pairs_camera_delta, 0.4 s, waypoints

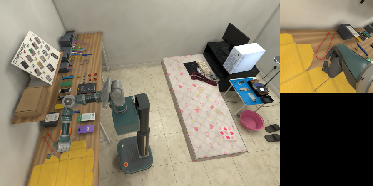R -657 474 1239, -14 72 68, -74 -53 41, 1, tips 18 35 106, 19 59 108, 6 43 74, -10 40 66, -21 39 60. Base. Camera 1305, -1 -60 -80

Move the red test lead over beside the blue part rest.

position x=-23 y=+29 z=+19 grip=-1 thumb thumb_x=+0 thumb_y=+0 thumb_z=+0 index index_x=+0 index_y=+0 index_z=+0 middle middle_x=+0 middle_y=+0 middle_z=+0 ring ring_x=+0 ring_y=+0 ring_z=+0 little little_x=+0 little_y=+0 little_z=+0 | base forward=+0 left=+0 turn_left=+0.0
